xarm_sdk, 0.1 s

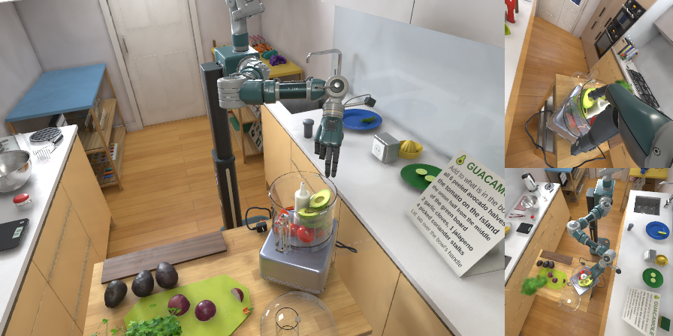R 112 -712 321, -1 -2 -100, -59 -81 2, 96, tips 15 -13 123, 24 103 125, 7 105 125, -10 40 66, -21 39 59. Base. Camera -344 -1435 886, 22 80 -56, 95 -31 -7
arm.set_servo_cartesian([112.3, -712.2, 320.6, 178.6, 0.0, -35.9])
arm.set_gripper_position(850)
arm.move_thumb(15.5, -13.2, 122.7)
arm.move_index(23.7, 103.1, 125.2)
arm.move_middle(6.8, 105.1, 125.1)
arm.move_ring(-9.6, 40.2, 66.1)
arm.move_little(-21.5, 39.4, 59.3)
base.move(0.0, 0.0, 0.0)

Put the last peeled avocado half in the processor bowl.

arm.set_servo_cartesian([158.1, -664.4, 315.1, 178.5, 0.6, -27.9])
arm.move_thumb(14.9, -11.5, 122.7)
arm.move_index(24.0, 104.8, 124.2)
arm.move_middle(6.8, 105.3, 125.1)
arm.move_ring(-9.7, 40.2, 65.5)
arm.move_little(-20.9, 39.4, 58.8)
base.move(-0.1, 0.0, -0.1)
